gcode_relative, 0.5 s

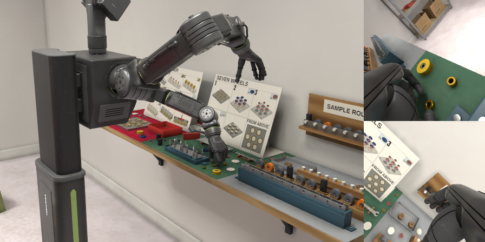R 485 -296 368, 0 0 -100, 100 0 0, 81, tips 13 -10 103, 18 89 104, 3 90 105, -11 90 102, -24 88 86. L 456 -167 7, 0 0 -100, 26 96 0, 16, tips 14 -19 91, 14 -59 92, 5 -36 63, -8 -34 55, -18 -33 50. Base. Camera -625 -1411 640, 57 78 -27, 81 -59 1

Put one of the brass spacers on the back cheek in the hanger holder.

T2 G91 G1 X-0.3 Y0.0 Z-5.1 A0.4 B-0.2 C-0.1 S7.2
T2 M100 (thumb) -0.3 -3.5 0.1
T2 M100 (index) 1.0 7.9 0.1
